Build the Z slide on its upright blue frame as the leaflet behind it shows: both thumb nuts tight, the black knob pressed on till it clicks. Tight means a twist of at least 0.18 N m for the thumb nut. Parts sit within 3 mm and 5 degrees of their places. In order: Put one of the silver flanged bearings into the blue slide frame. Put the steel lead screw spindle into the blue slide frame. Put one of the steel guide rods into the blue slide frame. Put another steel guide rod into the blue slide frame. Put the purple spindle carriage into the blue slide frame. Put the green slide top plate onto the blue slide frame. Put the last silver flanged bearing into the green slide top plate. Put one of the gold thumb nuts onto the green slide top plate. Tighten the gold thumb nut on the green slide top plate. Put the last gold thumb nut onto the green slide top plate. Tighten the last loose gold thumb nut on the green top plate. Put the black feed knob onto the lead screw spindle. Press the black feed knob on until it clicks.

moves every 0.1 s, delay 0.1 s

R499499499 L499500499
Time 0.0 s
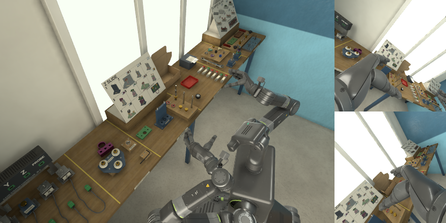C549 R579688472410525536533484593096t515488623i521606624m504606625r487607622l472604602e670728457 L532691381524518595597505475096t515512623i521394624m504394625r487393622l472396602e487726298

R499496499 L499497499
R501489498e503490500 L501489498e503494503
R502480498e504479500 L501480498e505488503
R503471498500500501500e504472501 L502473498501500501500e507483502
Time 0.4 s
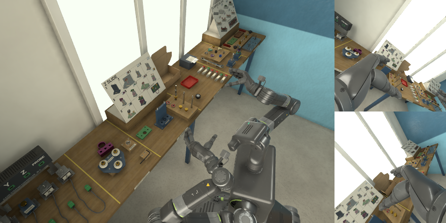C549 R580685472410524536533484593096t515488623i521606624m504606625r487607622l472604602e671727457 L533688380524518595597505475096t515512623i521394624m504394625r487393622l472396602e487725299

R505470497501500502500e504474501 L500474498e506484502
R508467495e506477499 L498474499500500500500e506484502
R508473495501500502500e507481498 L497479500e505486500
R508474495501500502500e507482498 L497480500e505487500
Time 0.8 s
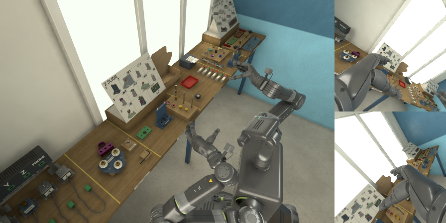C549 R583673471409522536533484593096t515488623i521606624m504606625r487607622l472604602e673716457 L533678380524518595597506475096t515512623i521394624m504394625r487393622l472396602e490718300

R507474496501500502500e507482498 L497480499e505488500
R506476496501500502500e506482498 L497482499500500499500e505490502
R503484497e505486499 L496489500e504496502
Le502501502
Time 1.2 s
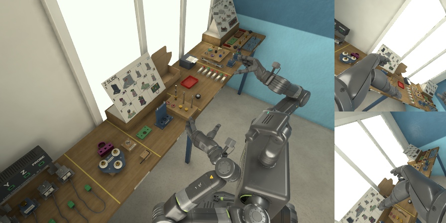C549 R586663470409519536534484593096t515488623i521606624m504606625r487607622l472604602e675709456 L533670380524518595597505475096t515512623i521394624m504394625r487393622l472396602e492713300

hold
hold
L498498499
hold
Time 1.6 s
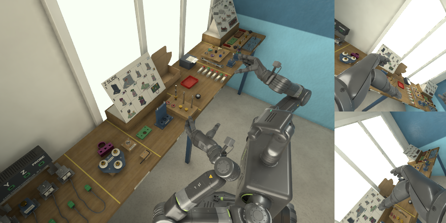C549 R586663470409519536534484593096t515488623i521606624m504606625r487607622l472604602e676707456 L532670381524518595597505475096t515512623i521394624m504394625r487393622l472396602e492714300

hold
B505500493
B514500479
B525499463
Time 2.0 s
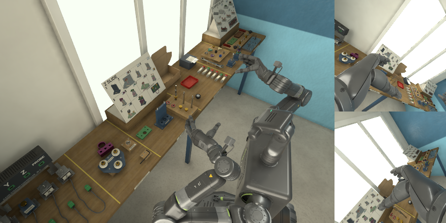C549 R588663470409518538535484592096t515488623i521606624m504606625r487607622l472604602e676707456 L533670382525518595596505474096t515512623i521394624m504394625r487393622l472396602e491713301

B535498449
B543497438
B546496433
B547496431
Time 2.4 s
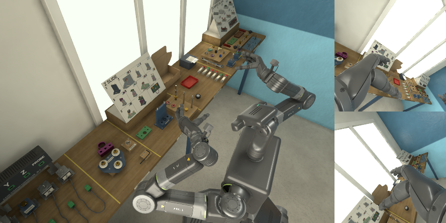C549 R592663478418519554552484584096t515488623i521606624m504606625r487607622l472604602e677707447 L521670402543518589590504456096t515512623i521394624m504394625r487393622l472396602e466714331

B544497436
B538497444
B529498458
B519499472
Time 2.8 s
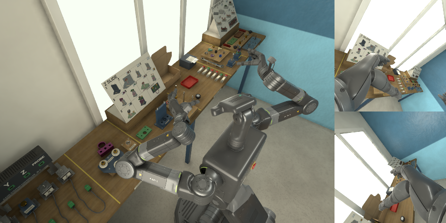C549 R599663486428519567565484574096t515488623i521606624m504606625r487607622l472604602e678707439 L516670422557518580581504441096t515512623i521394624m504394625r487393622l472396602e450713362

B507500488
hold
hold
hold
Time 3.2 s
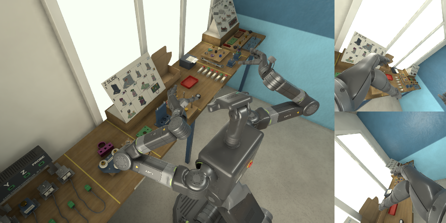C549 R601663485430518569567484573096t515488623i521606624m504606625r487607622l472604602e678707438 L517670423559518579580505440096t515512623i521394624m504394625r487393622l472396602e448713365

hold
hold
hold
hold
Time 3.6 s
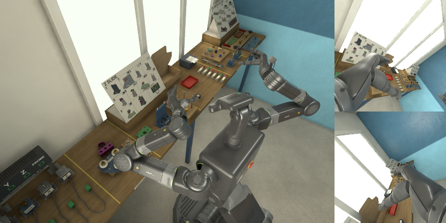C549 R600663486430519569567484573096t515488623i521606624m504606625r487607622l472604602e678707438 L516670424559518579580505440096t515512623i521394624m504394625r487393622l472396602e449714365

hold
hold
hold
hold
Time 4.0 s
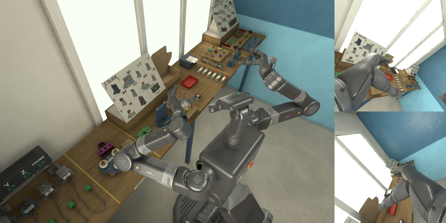C549 R601663485430518569567484573096t515488623i521606624m504606625r487607622l472604602e678707438 L516670424559518579580505440096t515512623i521394624m504394625r487393622l472396602e448713365

Ri499500500m500493500r500499500
Ri497500500m500467494r500480501l501492504
Ri495500500m501445473r501448487l503463506
Ri495500500m502449457r502438457l507439486
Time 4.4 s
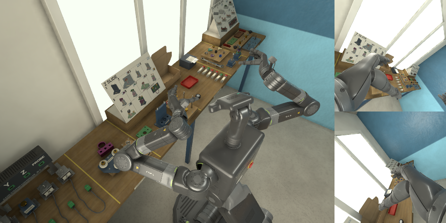C549 R601663485430519569567484573092t515488623i519606624m504584623r487594623l472599605e678707438 L516670424559518579580505440096t515512623i521394624m504394625r487393622l472396602e448713365

Rm502472461r502459447l506447460
Rm501492478r502486461l505474456
Rm500498492r501498487l501496474
Rm500500495r500500498l500500492
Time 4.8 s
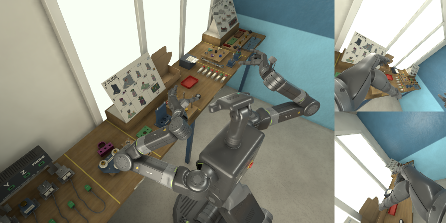C549 R601663485430519569567484573072t515488623i515605624m506544578r490540569l479539565e678707438 L516670424559518579580505440096t515512623i521394624m504394625r487393622l472396602e448713365

Rr500500498l500500498
Rr500501497l500500498
Rr500500498
Rr500500499l500500498
R497498500r500500499l500500498
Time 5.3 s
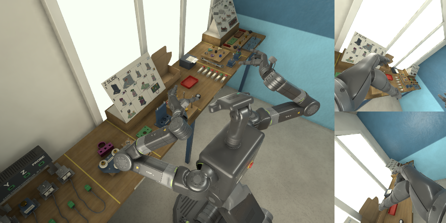C549 R601663485430518569567484573072t515488623i515605624m506544575r490540567l479539562e678707438 L516670424559518579580505440096t515512623i521394624m504394625r487393622l472396602e448713365

R497496502502499499500
R496494504504498498500
R495491506505498497500
R494487508507498496500
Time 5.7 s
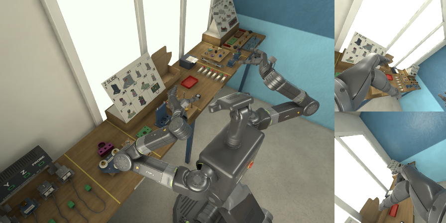C549 R600661487429517568565479573072t515488623i515605624m506544575r490540566l478539560e677708440 L516670424559518579580505440096t515512623i521394624m504394625r487393622l472396602e448713365

R493484511509497494500
R492481512512497493500e498503508
R492479514514497492500
R491478515516497490500
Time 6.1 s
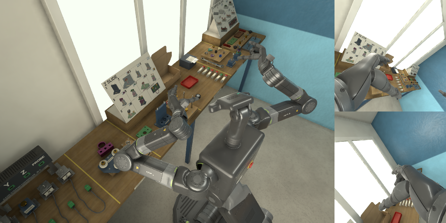C549 R598655491428514568560465572072t515488623i515605624m506544575r490540566l478539560e677708442 L516670424559518579580505440096t515512623i521394624m504394625r487393622l472396602e448713365

R490477516518498488500
R489477517520499486500e494504514
R488477518522501484500e493505517
R486478519524502482500e492505518
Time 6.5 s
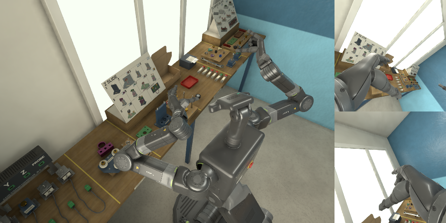C549 R594646497428509569550438561072t515488623i515605624m506544575r490540566l478539560e675710447 L516670424559518579580505440096t515512623i521394624m504394625r487393622l472396602e448713365

R483479519526504480500e492505519
R480482519528506477500e491505520
R476486518530507474500e488504521
R471491518531509471500e490504520
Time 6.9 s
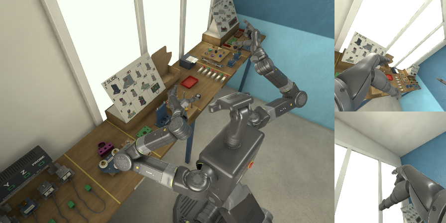C549 R588638505434503575530409530072t515488623i515605624m506544575r490540566l478539560e671711455 L516670424559518579580505440096t515512623i521394624m504394625r487393622l472396602e448713365

R466497517533511469500e487504522
R460504516536512467500e485502522
R452512514538512465500e483503524
R444520511540512462500e482500524
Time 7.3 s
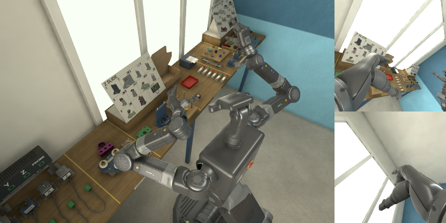C549 R575637512445491583488402482072t515488623i515605624m506544575r490540566l478539560e666713464 L516670424559518579580505440096t515512623i521394624m504394625r487393622l472396602e448714365

R437528507543512460500e479500527
R432536503545511460500e476499527
R427544497548509460500
R423555491552505458500
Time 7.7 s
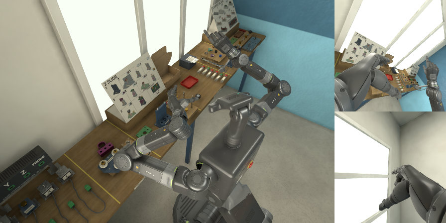C549 R546652514447465577435459436072t515488623i515605624m506544575r490540566l478539560e654712477 L516670424559518579580505440096t515512623i521394624m504394625r487393622l472396602e448713365

R422564484554500458500e465496528
R422572477555494457500e462493528 Le499500499
R428576470553488459500e458491528
R439577468549483460500e457490525
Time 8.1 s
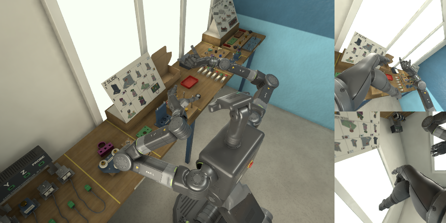C549 R514679504420456540441549436072t515488623i515605624m506544575r490540566l478539560e639710488 L516670424559518579580505440096t515512623i521394624m504394625r487393622l472396602e448713365

R451577470544481462500e456490522
R463574475542480463500e455489519
R473571481540480464500e455486513
R482566488539481465500e456488512
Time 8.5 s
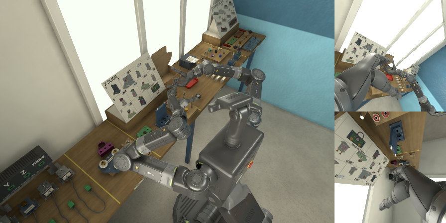C549 R498708493401486501486594468072t515488623i515605624m506544575r490540566l478539560e626707493 L516670424559518579580505440096t515512623i521394624m504394625r487393622l472396602e448713365

R490560495537481466500e457487508
R496554501535482466500e457488506
R501544506533484467500e458487503
R504535510531485469500e461488501
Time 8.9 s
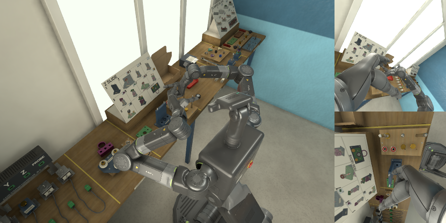C549 R495734491409536480532592521072t515488623i515605624m506544575r490540566l478539560e609702497 L516670424559518579580505440096t515512623i521394624m504394625r487393622l472396602e448713365

R507527513530487470500e462489499
R508518514527489473500e467491498
R508511514525490474500e469493497
R508505514522492477500e472493496
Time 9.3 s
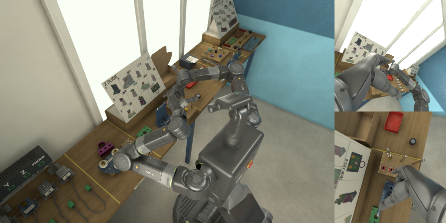C549 R499746499438578491556552564072t515488623i515605624m506544575r490540566l478539560e591698496 L516670424559518579580505440096t515512623i521394624m504394625r487393622l472396602e448713365

R507500512520494479500e474492495
R506497510518496481500e476494495
R505494508515496484500e479495495
R504494507513497487500e484497496
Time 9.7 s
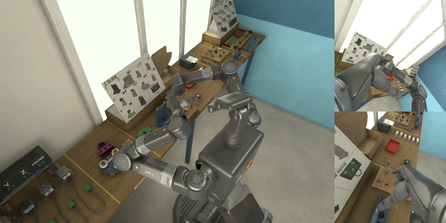C549 R502747504459591507560521577072t515488623i515605624m506544575r490540566l478539560e584696494 L516670424559518579580505440096t515512623i521394624m504394625r487393622l472396602e448713365

R504494506510498489500
R503494504508499492500
R502496501506500495500
R501497500503500497500
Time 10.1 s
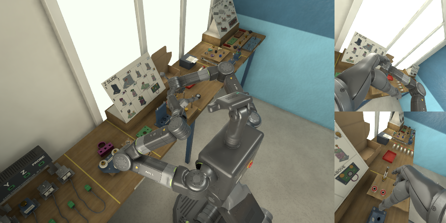C549 R503745507471594520560502580072t515488623i515605624m506544575r490540566l478539560e578694493 L516670424559518579580505440096t515512623i521394624m504394625r487393622l472396602e448713365

hold
hold
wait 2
R501498499
R501498498
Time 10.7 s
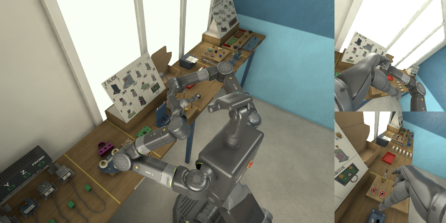C549 R504745507473594520560500580072t515488623i515605624m506544575r490540566l478539560e577693492 L516670424559518579580505440096t515512623i521394624m504394625r487393622l472396602e448713365

hold
hold
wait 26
R496498503500496499500t500501501i500494502e498495498 L490499494498497501500
R491498507499491497500t500507502i500487502e496490496 L477498488495494501500
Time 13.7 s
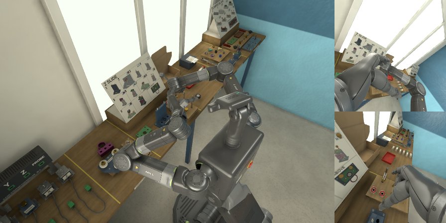C549 R504744507473594520560500580072t515488623i515605624m506544575r490540566l478539560e578693492 L516670424559518579580505440096t515512623i521394624m504394625r487393622l472396602e448713365

R486500510498487494500t500512501i500484498 L463499482492491502500
R483505512497484493500t500512501i500488496 L455502478491489503500e487495456
R483520513497484494500t500510499i500491489 L452510478491489503500e487501444
R485534512498485495500t500508495i501490485 L454518479491489503500
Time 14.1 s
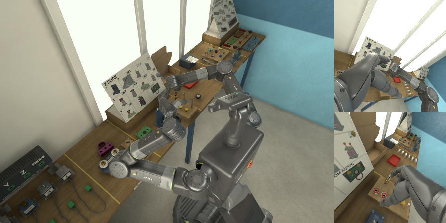C549 R499745510477596513546499589052t515499625i515588623m506544575r490540566l478539560e576691491 L503671418549527583586501449096t515512623i521394624m504394625r487393622l472396602e445712354

R489545508499488496500t500510488i500496492 L459527481492490502500
R493550506499492497500t501511483i501497493e492528503 L462534483492491502500
R498548503499496498500t501510494i500496498m500500499l500500499e493528503 L464537484493492502500
R500542501t500513502i502485493m500500497r500500498l501500498 L465537484493492502500
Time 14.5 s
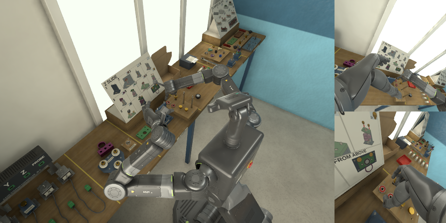C549 R494762514482598507531499595035t516512614i516580611m506544575r490540566l478539560e572700492 L484682411536538585592499461096t515512623i521394624m504394625r487393622l472396602e442719333

R501534500t500500498i500500499m500500499r500500501l501500500 L465538484493492502500
R500523499501500501500t500498494m500500501r500500501 L465537484494492502500
R501513499t500495494r500500501 L465538484494493502500
Rt500498497 L466538485494493502500e520526457
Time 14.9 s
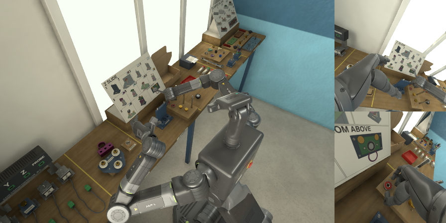C549 R493778514482598507529499596028t516517609i516576608m506544574r490540566l479539560e570708493 L467699403525547585596498473096t515512623i521394624m504394625r487393622l472396602e448734308

L465538485493493502500e521525463
L465539486493492502500
L465539486494492502500
L465539485494492502500
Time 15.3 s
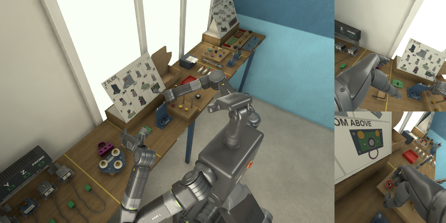C549 R493778514482598507529499596030t516516607i516578608m506544575r490540566l479539560e570708493 L454713398517554582598498481096t515512623i521394624m504394625r487393622l472396602e455741298

L465539485493492502500
L466538485493492502500
L472532488495494501500
L479523491496495501500
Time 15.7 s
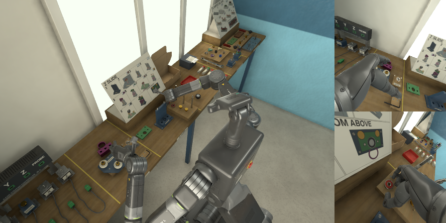C549 R493778514482598507529499596030t516516607i516578608m506544575r490540566l479539560e570708493 L439729391507561579600499492096t515512623i521394624m504394625r487393622l472396602e464748289

L489513495
L497504498
hold
hold
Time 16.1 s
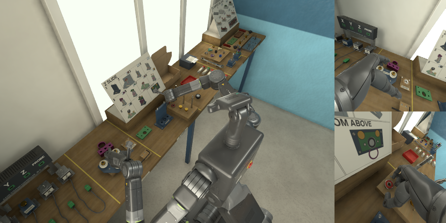C549 R493778514482598507529499596030t516516607i516578608m506544575r490540566l479539560e570708493 L433736389503564577600500496096t515512623i521394624m504394625r487393622l472396602e468751287

hold
hold
L502498500
R502499501 L503497501
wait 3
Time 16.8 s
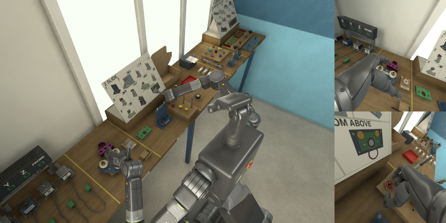C549 R493778514482598507529499596030t516516607i516578608m506544575r490540566l479539560e570708493 L434736389503564577600500496096t515512623i521394624m504394625r487393622l472396602e467751287

hold
R501500500
R501501501
R502503503
R502504504499500500500
